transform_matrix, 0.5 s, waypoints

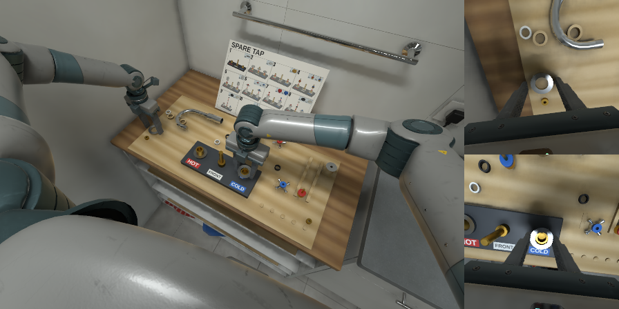R 477 143 69, -1 0 -100, -10 -99 0, 51. L 533 596 27, 0 0 -100, -10 -99 0, 67. Base. Head 24 56. Camera 121 33 736, 50 23 -84, 41 -91 0
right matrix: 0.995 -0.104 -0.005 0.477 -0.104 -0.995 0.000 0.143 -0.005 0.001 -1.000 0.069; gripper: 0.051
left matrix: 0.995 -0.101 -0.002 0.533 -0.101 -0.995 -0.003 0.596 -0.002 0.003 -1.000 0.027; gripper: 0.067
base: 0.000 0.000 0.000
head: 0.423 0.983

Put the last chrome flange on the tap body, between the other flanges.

right matrix: 0.995 -0.104 -0.004 0.477 -0.104 -0.995 0.000 0.143 -0.004 0.000 -1.000 0.068; gripper: 0.039
left matrix: 0.996 -0.092 0.005 0.533 -0.092 -0.996 -0.001 0.596 0.005 0.000 -1.000 0.023; gripper: 0.039
